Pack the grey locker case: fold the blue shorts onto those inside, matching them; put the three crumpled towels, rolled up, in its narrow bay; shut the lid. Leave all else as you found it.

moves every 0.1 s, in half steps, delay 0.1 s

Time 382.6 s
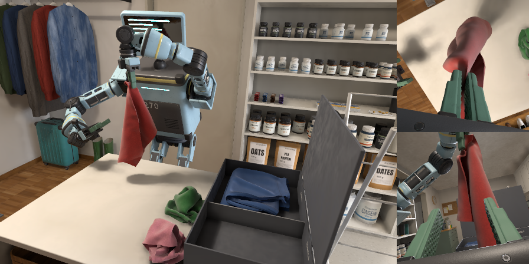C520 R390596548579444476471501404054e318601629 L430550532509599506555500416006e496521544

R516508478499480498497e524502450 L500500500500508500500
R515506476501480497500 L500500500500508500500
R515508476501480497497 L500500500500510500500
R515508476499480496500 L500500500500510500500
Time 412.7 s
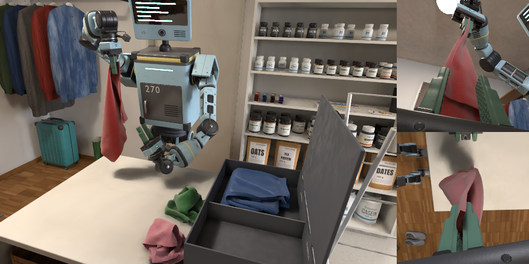C520 R411535539510599499491500400003e363501601 L436592529451415517532500595035e514608568

R501498502500466500500
R500498500500464500500 L498502501501500502500
R500498500501464502500
R502498499501464502500
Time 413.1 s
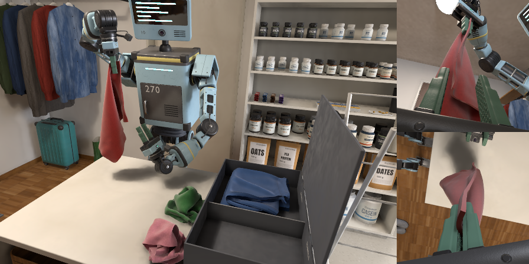C520 R411535539510599502517500401003e363503600 L436592529451414517532500595035e514608569

R500498500500464500500 L500500500
R500500500500466500500
R500498500500468500500 L498502501501500502500
R500498500500470500500e508498498
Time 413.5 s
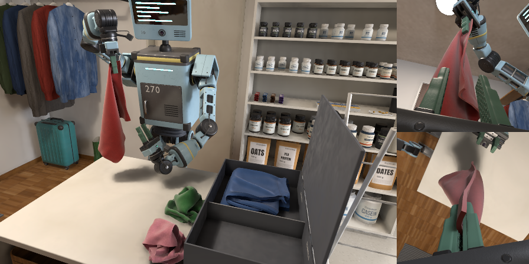C520 R411535539509599505542500409003e365504598 L436592529452414517532500595035e513608569

R500498500500472500500
R500498500500474500500 L500500500
R500498500500476500500
R500500500501484502500
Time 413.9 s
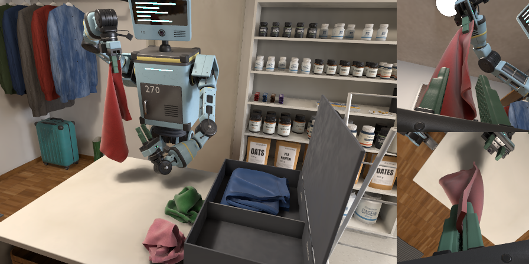C520 R411534539508599506561500420003e366504597 L435593529452414516532500595035e513609569

R500500500
R500500500498500501500
hold
L498500501
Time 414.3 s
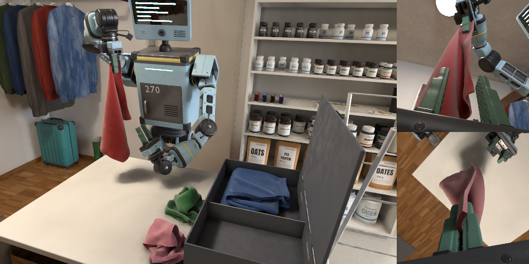C520 R411534538507600507566500425003e367505597 L435593529452414516532500595035e513609569

hold
hold
hold
hold
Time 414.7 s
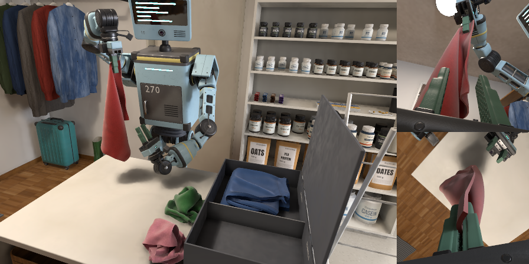C520 R411534538507600506566500425003e367505597 L435593529452414516532500595035e512609569

hold
hold
hold
hold
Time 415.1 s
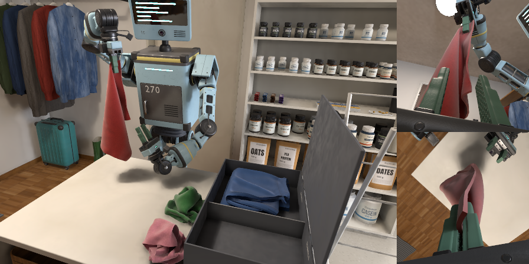C520 R411534539507600506566500424003e367505597 L435593529452414516532500595035e512609569

hold
hold
hold
hold
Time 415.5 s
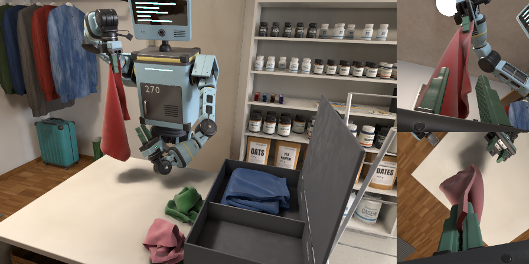C520 R411534539507600506566500424003e367505597 L435593529452414516532500595035e512609569

hold
hold
hold
hold
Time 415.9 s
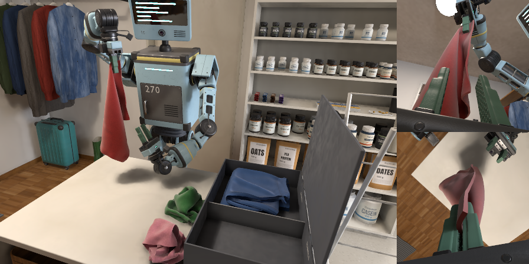C520 R411534539507600506566500424003e367505597 L435593529452414516532500595035e512609569

hold
hold
hold
hold
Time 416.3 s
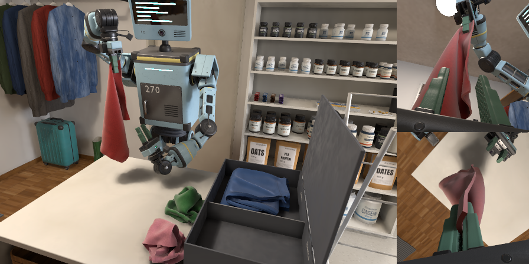C520 R411534539507600506566500424003e367505597 L435593529452414516532500595035e512609569

hold
hold
hold
hold
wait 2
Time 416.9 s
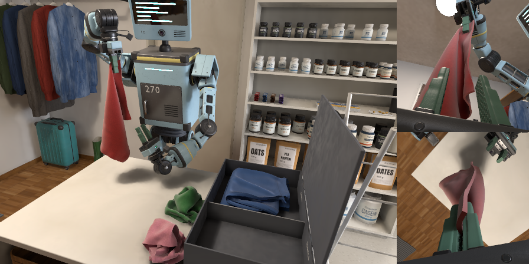C520 R411534539507600506566500424003e367505597 L435593529452414516532500595035e512609569

hold
hold
hold
hold
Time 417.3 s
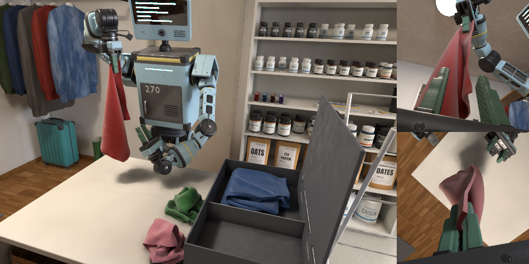C520 R411534539507600506566500424003e367505597 L435593529452414516532500595035e512609569

hold
hold
hold
hold
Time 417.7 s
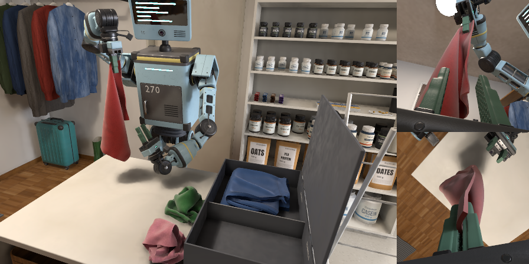C520 R411534539507600506566500424003e367505597 L435593529452414516532500595035e512609569

hold
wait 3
L497492505502500506500
L492482509504502511500
L489478512504502513500
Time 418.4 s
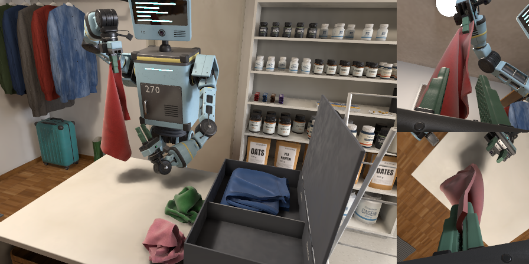C520 R411534538507600506566500424003e367505597 L435592530454413516532500595035e512609569

L489480512504502513497e488500502
L489480512506502513497e484500503
L487478513504502513500e479504507
L483480514505502515500
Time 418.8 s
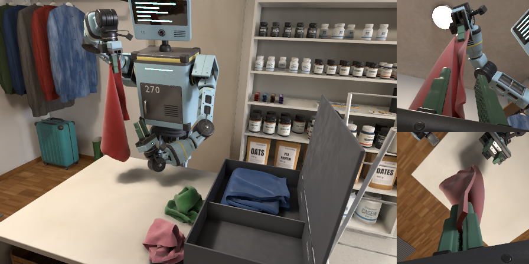C520 R411534539507600506566500424003e367505597 L433587532463408513534500594032e509610570

L482482514507502515500
L481480513504502511500
L478482511502502508497
L475486513
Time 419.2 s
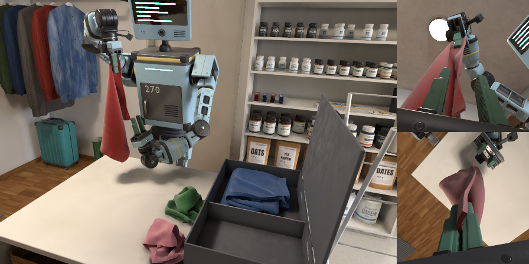C520 R411534539507600506566500424003e367505597 L429583535473404510535500594032e503611572

L475486514
L475488514
L475490513
L474492511
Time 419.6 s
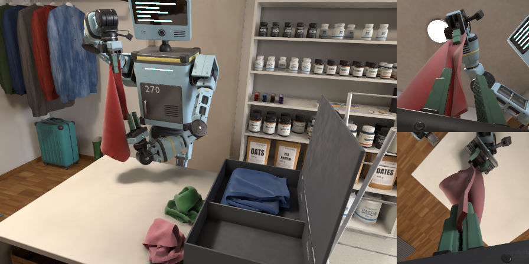C520 R411534539507600506566500424003e367505597 L424580538474404510535500594029e500611573

L476492510
L477494512
L478496509
L487498504
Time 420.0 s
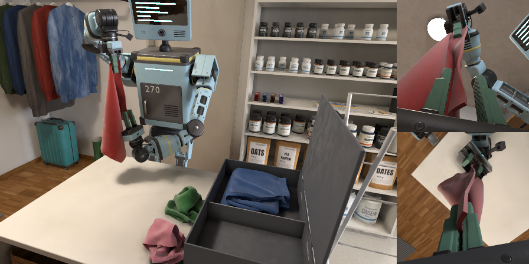C520 R411534538507600506566500424003e367505597 L418578541474404510535500594029e496611574

hold
L500500500
L500500500500500500486
hold
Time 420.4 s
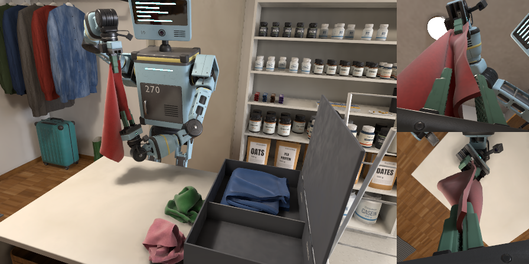C520 R411534538507600506566500424003e367505597 L416578541474404510535500594029e494610574

hold
hold
L500500500500500500492
L500500500500500500492
